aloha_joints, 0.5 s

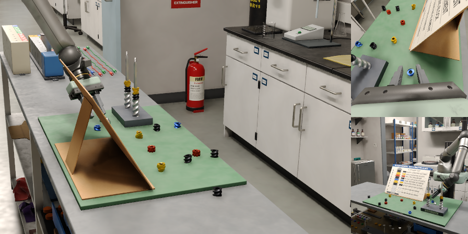R joints -50 54 -28 110 -37 34 -45, 512 75 70, 23 -64 -73, -94 -34 0, 35. Torso joints 587. Base. Camera 97 -1693 661, 35 88 -32, 93 -36 1
[-0.873, 0.936, -0.486, 1.927, -0.646, 0.598, -0.789, 0.32, 0.587, 0.000, 0.000, 0.000]

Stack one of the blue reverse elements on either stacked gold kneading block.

[-0.869, 1.023, -0.478, 1.899, -0.648, 0.553, -0.743, 0.32, 0.587, 0.000, 0.000, 0.000]
